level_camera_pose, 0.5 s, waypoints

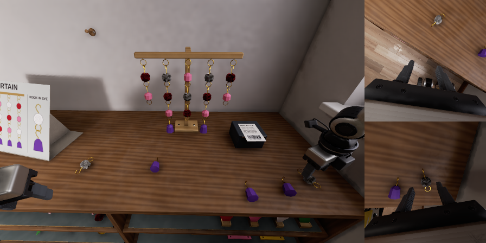R 429 398 290, 18 98 9, 93 -20 30, 56. L -333 317 158, -11 94 33, 95 0 31, 56. Base. Head -18 35. Camera 1248, 0 58 82, 100 0 0
R607600322518598509593480530056 L417579290489594533595500531056 B500500500 E500500

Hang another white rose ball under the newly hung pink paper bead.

R608600322519598507593480531056
